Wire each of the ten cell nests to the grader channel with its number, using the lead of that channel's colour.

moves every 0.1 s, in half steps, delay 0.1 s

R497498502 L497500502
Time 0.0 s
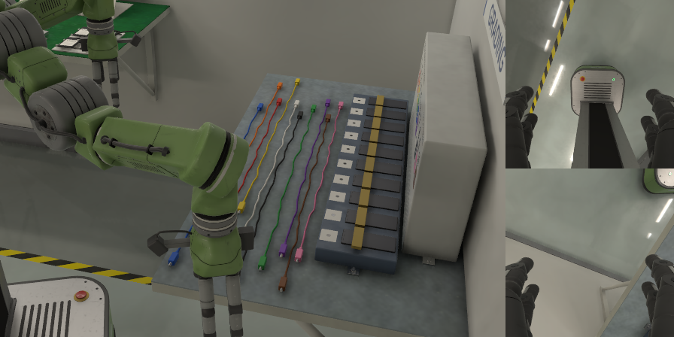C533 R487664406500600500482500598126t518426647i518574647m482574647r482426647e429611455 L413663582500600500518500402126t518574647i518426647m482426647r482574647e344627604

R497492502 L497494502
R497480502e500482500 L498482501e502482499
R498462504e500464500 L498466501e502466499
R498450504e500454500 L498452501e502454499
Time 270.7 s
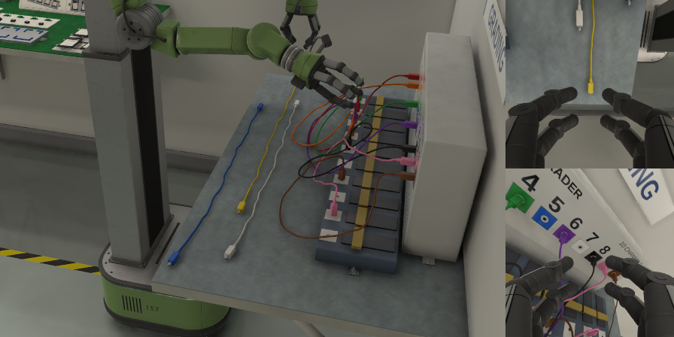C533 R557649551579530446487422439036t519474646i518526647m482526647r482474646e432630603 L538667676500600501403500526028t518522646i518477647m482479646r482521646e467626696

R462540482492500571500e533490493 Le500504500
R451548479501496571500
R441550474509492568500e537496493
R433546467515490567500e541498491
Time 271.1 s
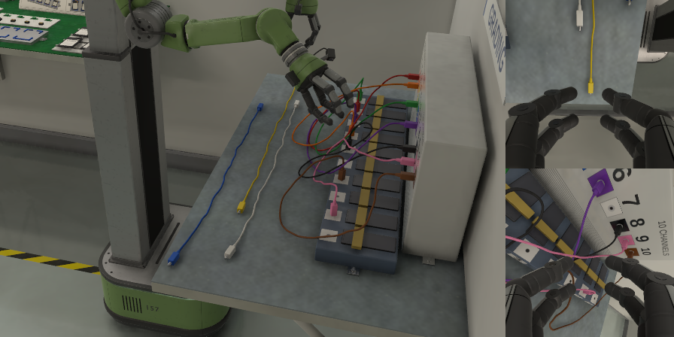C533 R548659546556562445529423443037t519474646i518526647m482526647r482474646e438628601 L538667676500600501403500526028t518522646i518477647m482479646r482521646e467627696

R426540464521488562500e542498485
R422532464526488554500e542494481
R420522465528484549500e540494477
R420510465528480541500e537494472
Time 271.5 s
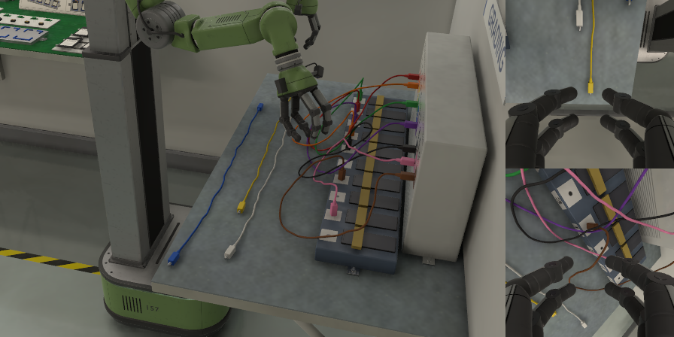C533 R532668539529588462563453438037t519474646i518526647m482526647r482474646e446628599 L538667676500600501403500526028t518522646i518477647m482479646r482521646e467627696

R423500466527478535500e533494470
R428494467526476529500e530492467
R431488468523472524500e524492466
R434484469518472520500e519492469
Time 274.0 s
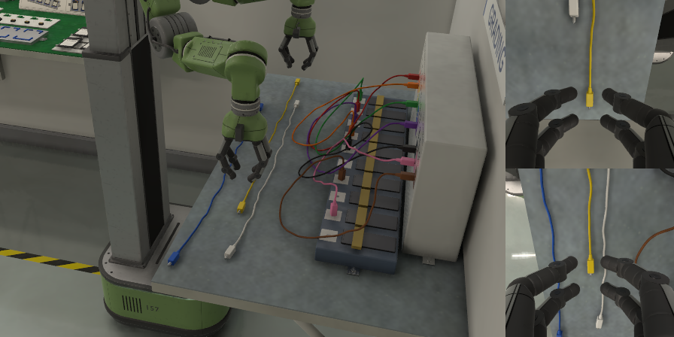C533 R497684522500600499597500474027t519478646i518521647m482521647r482479646e454630586 L537686676500600501403500526028t518522646i518477647m482479646r482521646e464632697

R498522501 L497512502
L498504501
L498500501
hold
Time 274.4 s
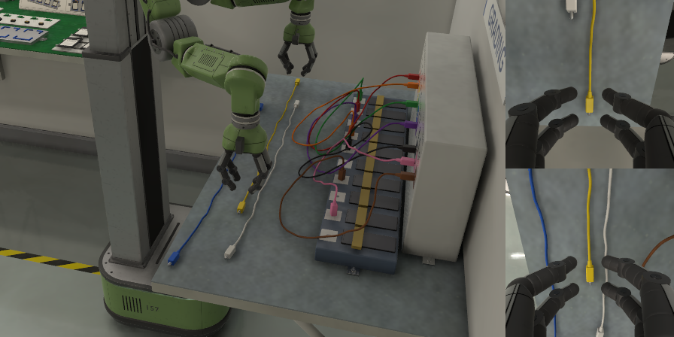C533 R497690522500600499597500474028t519478646i518522647m482522647r482478647e454631586 L538689677500600501403500526028t518522646i518477647m482479646r482521646e463633697

hold
R498512501 L498512501
R498526501 L498528501
R498536501 L498538501
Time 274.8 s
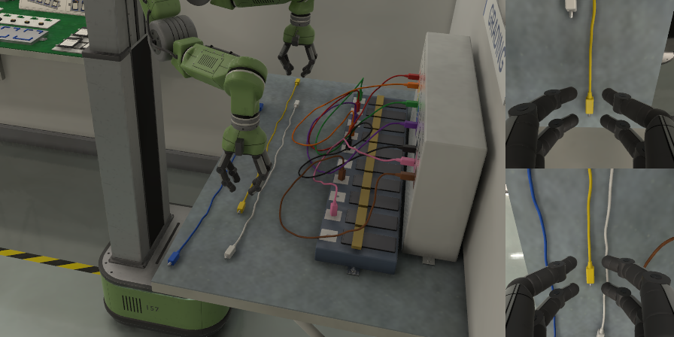C533 R497692522500600499597500474028t519478646i518522647m482522647r482478647e454631586 L537691677500600501403500526028t518522646i518477647m482479646r482521646e463633697

R498538501 L497540499
R498534501500498500500 L497536499
R499526503 L498528501
R499518503 L499518503
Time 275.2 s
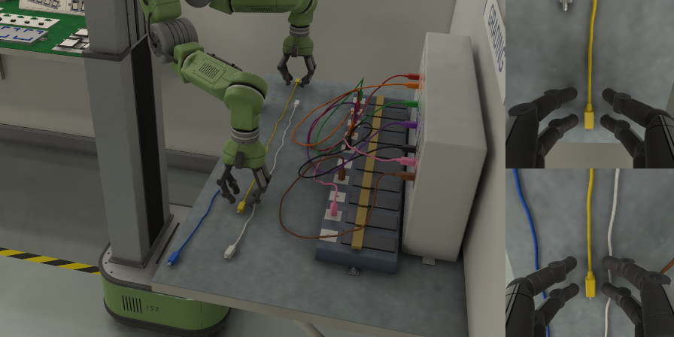C533 R497700522499600500597501475028t519478646i518522647m482522647r482478647e454633586 L537700676500600501403500526028t518522646i518477647m482479646r482521646e463635697

R498510501 L498510501
L497504502498498501500
hold
L498502501500500500500i500501500
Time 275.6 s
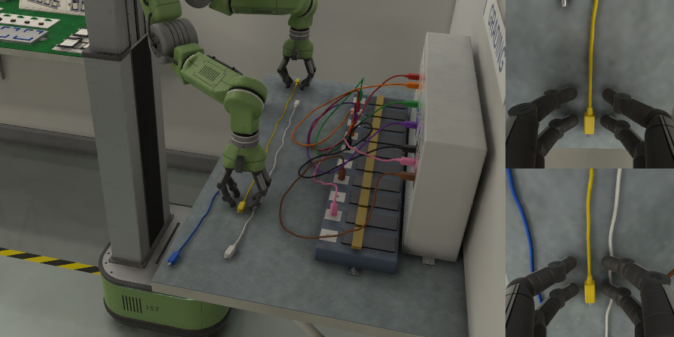C533 R497701522500600499597500475028t519478646i518522646m482522647r482478647e454633586 L537701676500600500403500525028t518522646i518477647m482479646r482521646e463635697

hold
Rt500502500i500498500m500497500r500503500 Lt500497500i500503500m500502500r500497500
Rt500504500i500495500m500495500r500505500 Lt500495500i500505500m500504500r500495500
Rt500504500 Lt500495500
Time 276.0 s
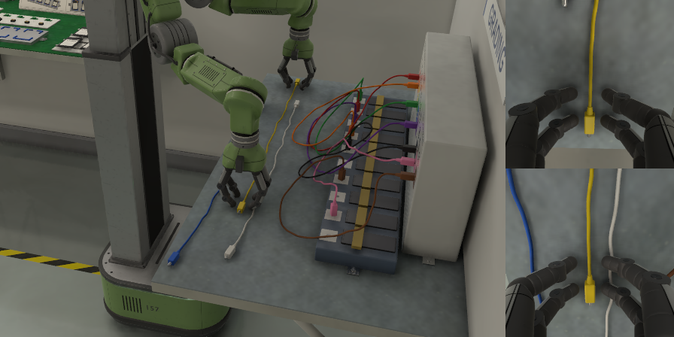C533 R497701522500600499597500475026t519479646i518521646m482520647r482479647e454633586 L537701676500600500403500525026t518520646i518478647m482480646r482521647e463635697

Rt500504500i500495500m500495500r500505500 Lt500495500i500506500m500504500r500495500
Rt500504500i500495500m500495500r500505500 Lt500495500m500504500r500495500
Rt500504500i500495500m500495500r500505500 Lt500495500i500506499m500504500r500495500
Rt500504500i500494500m500495500r500505500 Lt500495500i500507499m500504500r500495500
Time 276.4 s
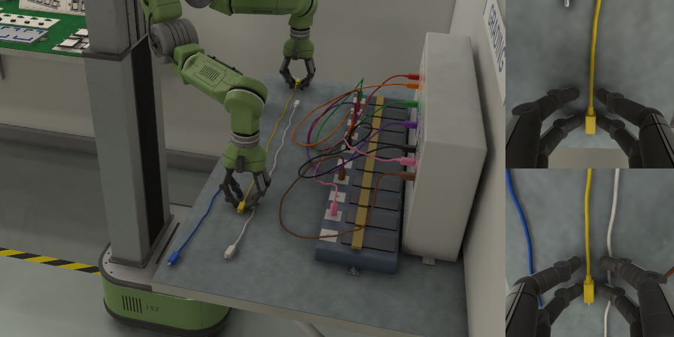C533 R498701522500600499597500475018t519485646i518519647m482514647r482485647e454633586 L538701676501600500403501525017t518513646i518480647m482484646r482515647e463635697

Rt500504500m500495500r500505500 Lt500495500m500504500r500495500
Rt500504500i500493499m500500499r500500499 Lt500495500i500505500m500499500r500499500
Rt500504500i500493499m500500499r500500499 Lt500495500i500504500
Rt500504500i500494499 Lt500495500i500505500r500501500
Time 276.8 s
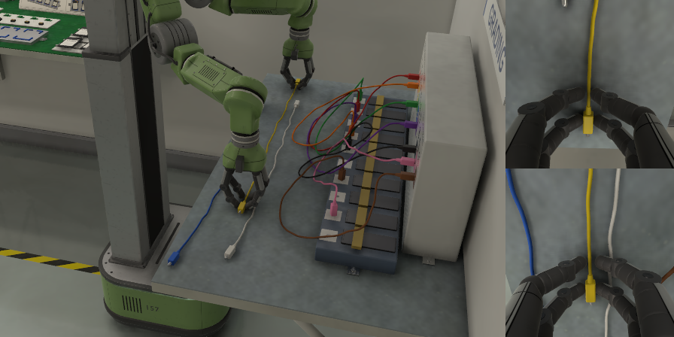C533 R497701522500600499597500475008t519490646i518513647m482514647r482487647e454633586 L537701676500600500403500525004t518507647i518487647m482485647r482512647e463635697

Rt500504500i500495500 Lt500495500i500505500
Rt500504500i500495500 Lt500494500i500505500
Rt500505500i500495500 Li500506499
Rt500505500i500494500 Li500507499
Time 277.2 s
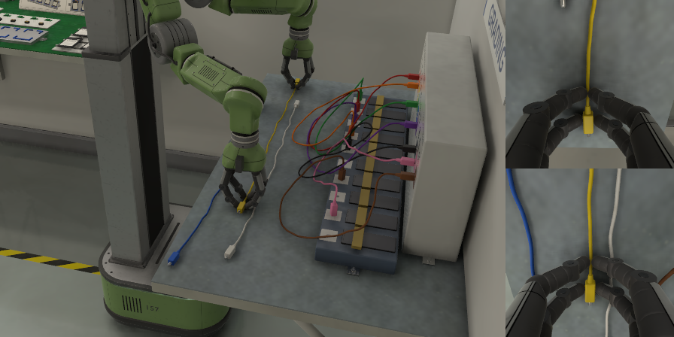C533 R497701522500600499597500475001t519494647i518510647m482514647r482486647e454633586 L537701677500600500403500525000t518505648i518489648m482484647r482513647e463635697

Rt500506499i500493499 Li500509499
Rt500506499i500492499 Lt500489495i500514494m500510497r500489496
Rt500511494i500484493m500487495r500513495 Lt500472483i500536477m500533482r500467481
Rt500527483i500463475m500465480r500534480 Lt500460468i500550455m500548463r500452461
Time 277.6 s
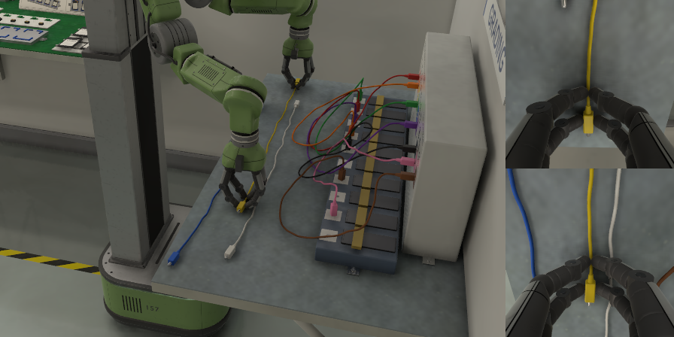C533 R497701522500600499597500475000t519494649i518510649m482514647r482487646e454633586 L537701676500600500403500525000t518505649i518490649m482486646r482511646e463635697

Rt500539469i500448453m500451460r500548461 Lt500459464i500552448m500551456r500450454
Rt500541465i500447447m500449454r500550455 Lt501461466i500551450
R498500504i500447448 L498498501m500550457r500451455
R498498504m500450455 L498496501
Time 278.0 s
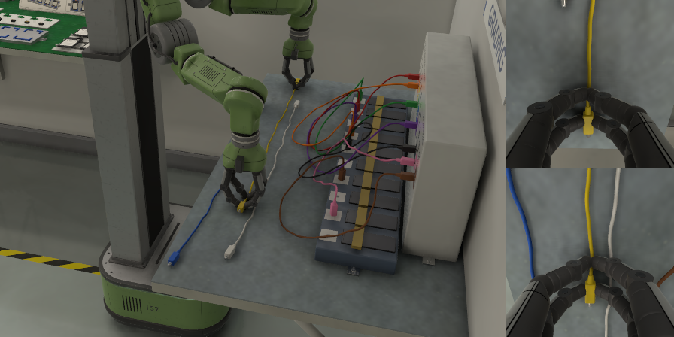C533 R498701522500600499597500475000t519496647i518508647m482511646r482490645e454633586 L537701676500600500403500525000t518501646i518493647m482488645r482509645e463635697

R497496502r500549456
L498496501
L498498501
hold
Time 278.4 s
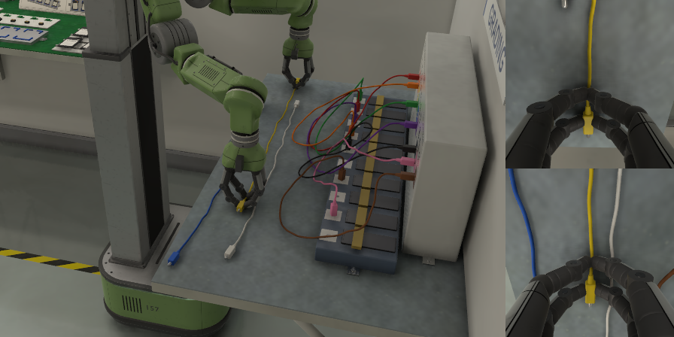C533 R497701522500600499597500475000t519496647i518508647m482511646r482490645e454633586 L537701676500600500403500525000t518501647i518493647m482488645r482509645e463635697

Lt500474480i500539470
Lt500506497i500502496
Lt500518500i500488500
Li500487501
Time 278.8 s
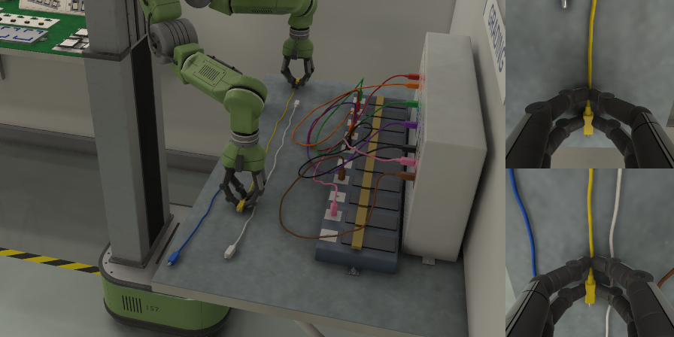C533 R497701522500600499597500475000t519496647i518508647m482511646r482490645e454633586 L537701676500600500403500525000t518506645i518493645m482488645r482509645e463635697

hold
hold
hold
hold
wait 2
